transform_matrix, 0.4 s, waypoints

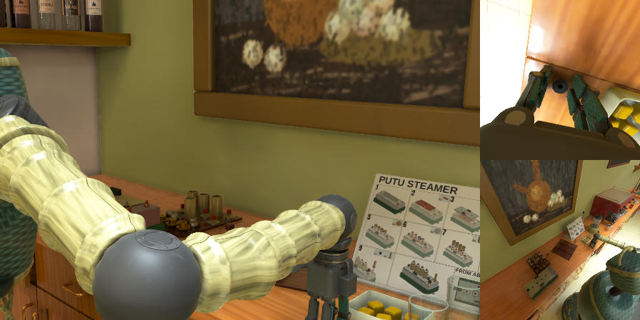R 468 -653 21, 0 1 -100, 100 2 0, 41. Base. Camera -324 -1175 536, 71 68 -19, 69 -72 1
matrix: -0.021 1.000 0.001 0.468 1.000 0.021 0.006 -0.653 0.006 0.001 -1.000 0.021; gripper: 0.041
base: 0.000 0.000 0.000

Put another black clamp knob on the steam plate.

matrix: -0.021 1.000 0.001 0.468 1.000 0.021 0.006 -0.653 0.006 0.001 -1.000 0.022; gripper: 0.018
